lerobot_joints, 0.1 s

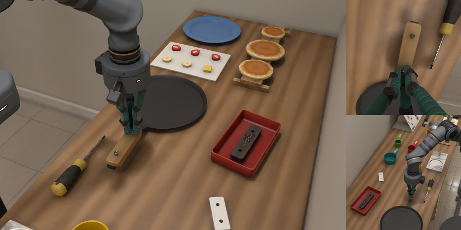R joints 48 -103 43 81 -18 65 -110, 418 237 65, 0 0 -100, -55 -83 -1, 10. Torso joints 777. Camera 758 -301 647, -30 70 -65, 91 40 1
{"j1.pos": 48.4, "j2.pos": -102.8, "j3.pos": 42.8, "j4.pos": 81.1, "j5.pos": -17.9, "j6.pos": 65.4, "j7.pos": -110.0, "grip.pos": 7, "t1.pos": 776.8}

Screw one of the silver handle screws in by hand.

{"j1.pos": 52.7, "j2.pos": -106.8, "j3.pos": 45.2, "j4.pos": 77.0, "j5.pos": -18.4, "j6.pos": 67.1, "j7.pos": -84.1, "grip.pos": 5, "t1.pos": 780.3}
